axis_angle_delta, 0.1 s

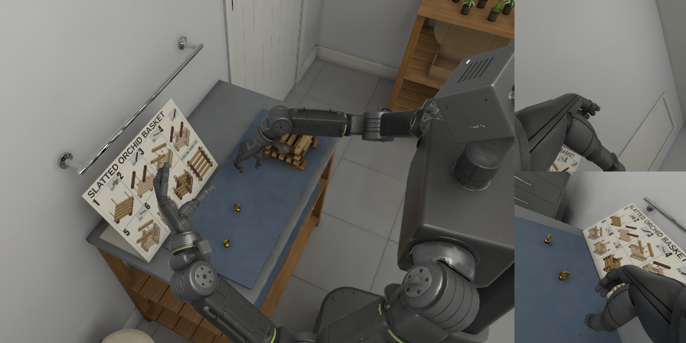R 560 -228 124, 0 2 -100, 85 53 1, 36, tips 13 15 105, 20 64 105, 5 64 105, -8 34 54, -19 33 49. L 567 116 510, -7 -99 15, -95 2 -30, 81, tips 13 10 103, 18 -89 104, 3 -89 105, -11 -90 102, -24 -88 86. Base. Camera 280 551 1195, 19 -57 -80, -95 -30 0

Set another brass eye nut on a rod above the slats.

right position: 0.7 7.1 -1.4; rotation: -0.04 -0.01 1.00 17.5; gripper: 3.7; thumb: 0.0 0.0 0.0; index: 0.0 -0.1 0.1; middle: 0.0 0.0 0.0; ring: 0.0 0.0 0.1; little: 0.1 0.0 0.1
left position: 0.0 0.0 0.0; rotation: 0.15 -0.97 -0.20 0.1
base: 0.0 0.0 0.0
